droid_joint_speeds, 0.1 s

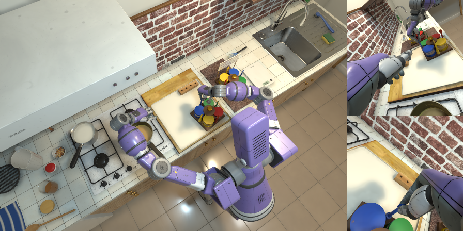R joints 109 36 -70 104 61 -87 56, 556 -81 167, -5 2 -100, 99 13 -5, 0, tips 15 36 125, 17 50 125, 7 45 63, -10 43 55. L joints 148 47 -119 46 -30 91 109, 558 333 299, 0 -10 -100, -31 95 -9, 0, tips 65 -95 80, 23 -80 105, 5 -84 111, -13 -79 106. Torso joints 441. Base. Camera 96 435 1411, 33 -21 -92, -53 -85 1

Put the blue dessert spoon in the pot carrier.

[-0.04, 0.01, -0.01, 0.01, -0.03, 0.03, 0.01, 1.00, 0.000, 0.000, 0.000, 0.000, 0.000, 0.000, 0.000, 0.000, 0.000, 0.000, 0.000, 0.000, 0.00, 0.00, 0.00, 0.00, 0.00, 0.00, 0.00, 1.00, 0.000, 0.000, 0.000, 0.000, 0.000, 0.000, 0.000, 0.000, 0.000, 0.000, 0.000, 0.000, 0.000, 0.000, 0.000, 0.00]
